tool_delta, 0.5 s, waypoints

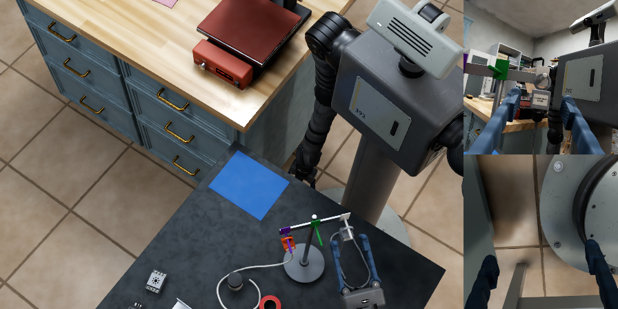R 204 2233 1071, -9 99 -8, 86 4 -51, 124. L 250 1434 538, -20 -39 90, 97 1 22, 58. Camera 2517, -2 87 48, 100 3 0

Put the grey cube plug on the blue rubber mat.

R500500500 L500500517500500500460
